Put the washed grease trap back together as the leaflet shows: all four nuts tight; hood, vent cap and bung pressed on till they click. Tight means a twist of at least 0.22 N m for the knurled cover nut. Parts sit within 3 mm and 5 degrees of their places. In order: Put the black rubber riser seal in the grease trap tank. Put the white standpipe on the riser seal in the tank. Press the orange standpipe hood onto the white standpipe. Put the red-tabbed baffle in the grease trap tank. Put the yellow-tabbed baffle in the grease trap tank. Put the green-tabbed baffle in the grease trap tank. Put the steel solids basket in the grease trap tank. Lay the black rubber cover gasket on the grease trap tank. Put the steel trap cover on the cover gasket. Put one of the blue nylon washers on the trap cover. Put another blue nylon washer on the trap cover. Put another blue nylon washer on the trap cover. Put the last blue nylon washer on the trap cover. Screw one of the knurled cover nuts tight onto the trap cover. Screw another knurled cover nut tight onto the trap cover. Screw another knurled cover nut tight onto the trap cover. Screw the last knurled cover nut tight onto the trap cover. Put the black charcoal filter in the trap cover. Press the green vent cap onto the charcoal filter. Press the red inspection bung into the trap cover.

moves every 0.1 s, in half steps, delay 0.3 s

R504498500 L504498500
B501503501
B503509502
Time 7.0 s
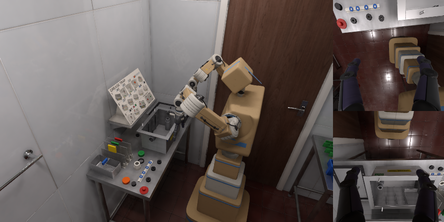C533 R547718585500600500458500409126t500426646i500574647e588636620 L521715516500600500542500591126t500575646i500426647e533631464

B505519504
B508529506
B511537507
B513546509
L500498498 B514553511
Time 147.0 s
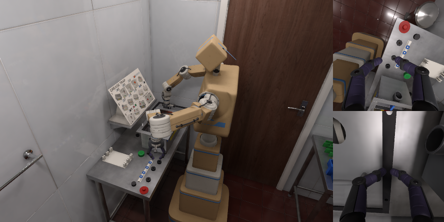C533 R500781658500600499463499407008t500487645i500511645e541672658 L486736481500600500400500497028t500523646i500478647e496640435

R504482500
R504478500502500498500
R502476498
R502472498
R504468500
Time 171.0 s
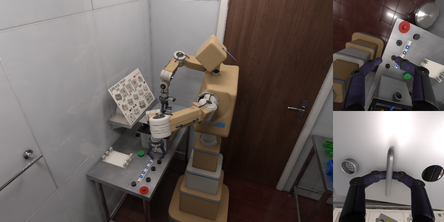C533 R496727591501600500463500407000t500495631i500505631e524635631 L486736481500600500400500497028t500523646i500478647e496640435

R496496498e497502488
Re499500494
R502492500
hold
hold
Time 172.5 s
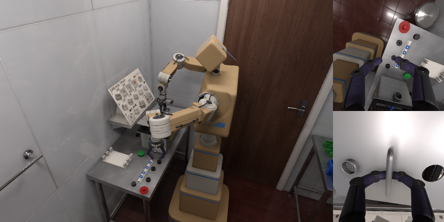C533 R493729590501600500463500407000t500495631i500505631e523637628 L486736481500600500400500497028t500523646i500478647e496640435

R502500502
R504500500
R504502500
R504502502
R502502502
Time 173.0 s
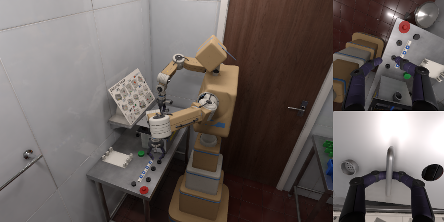C533 R492732590501600500463501407000t500495631i500505631e523639628 L486736481500600500400500497028t500523646i500478647e496640435

R504502500
R504502500
R504502500
R504502502
R504502502
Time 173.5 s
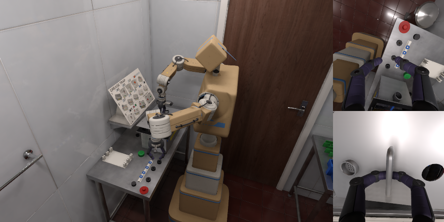C533 R492735590501600500463500407000t500495631i500505631e523641628 L486736481500600500400500497028t500523646i500478647e496640435

R504502502500502502500
R502502500
R502502500
R504500500
R504500500
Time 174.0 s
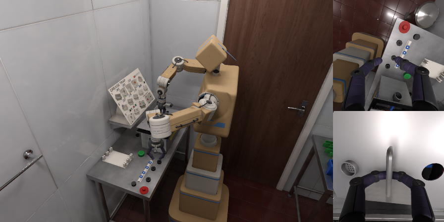C533 R492738590500600500462500407000t500495631i500505631e523643627 L486736481500600500400500497028t500523646i500478647e496640435

R504502500
R504502500
R504502500
R502502500e499500492
R502500500e499498492
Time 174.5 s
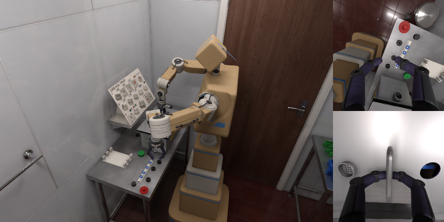C533 R492741590500600500462500407000t500495631i500505631e522645627 L486736481500600500400500497028t500523646i500478647e496640435

R504488502t500507495i500489493e500498500
R504488502t500508494i500488492
Rt500518484i500473476
Rt500519484i500472475
hold
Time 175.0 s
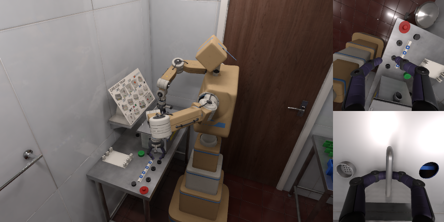C533 R492741590500600500462500407000t500494632i500505632e522646627 L486736481500600500400500497028t500523646i500478647e496640435

hold
R504498500t500516486i500475478 L487500509t500503500i500497500
Rt500504493i500490489 L470508515
Rt500489499i500510497 L456536522500502500500
R502494502t500482500i500519500 L447562527
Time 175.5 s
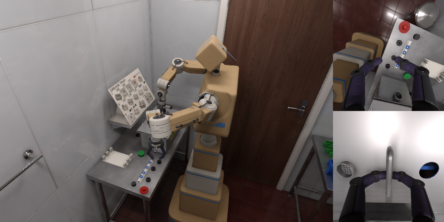C533 R492742590500600500462500407000t500495631i500505631e522646627 L484736481500600500400500497030t500524646i500477647e496640436

Rt500483501i500519501 L441576525500502502500
Ri500516501 L442578521500504502500e473558550
Ri500506500 L441580513e477560548
R506492501 L441580507502506502500
R506472503 L447580507
